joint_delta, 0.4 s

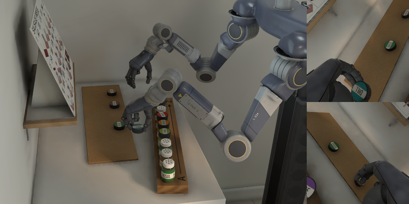R joints 56 38 -45 106 43 -94 -12, 487 -277 982, -1 0 -100, 94 35 -1, 57, tips 15 10 124, 24 82 126, 6 83 125, -10 41 63, -22 40 58. L joints 12 41 -30 93 27 -90 -4, 552 78 983, 1 0 -100, -86 51 -1, 34, tips 15 -21 124, 24 -70 126, 6 -70 125, -10 -42 56, -22 -42 51. Torso joints 611. Base. Camera 759 1364 1772, -17 -87 -47, -98 18 3

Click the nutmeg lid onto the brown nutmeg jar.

R421557492278522649416499t500501500i500500500m500500500r500500503l501500501 L597458531641561378436485t504460484i497523492m500520492r500500501l500500500 B500500500
